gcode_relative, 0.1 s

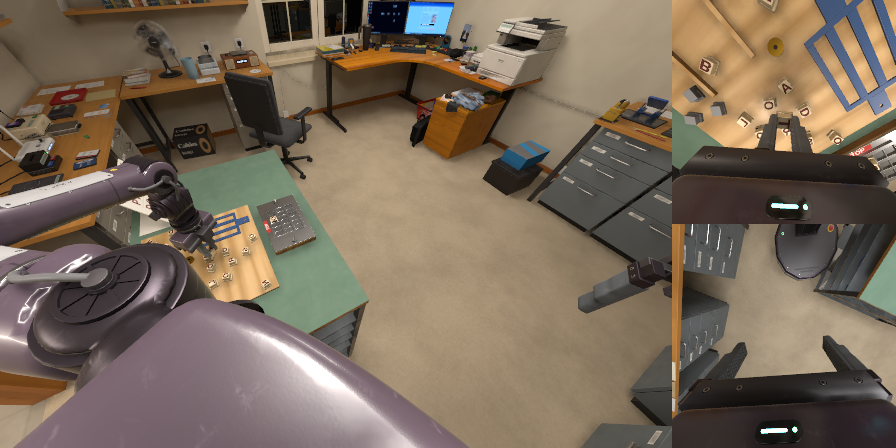R 388 -216 379, 0 0 -100, 0 100 0, 110. L 204 579 83, 0 0 -100, 95 32 0, 18. Base. Head 35 50. Camera 116 47 661, 52 37 -77, 57 -82 0

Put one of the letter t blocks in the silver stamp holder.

T2 G91 G1 X17.0 Y-4.1 Z0.3 A-0.2 B-0.1 C10.8 S10.3
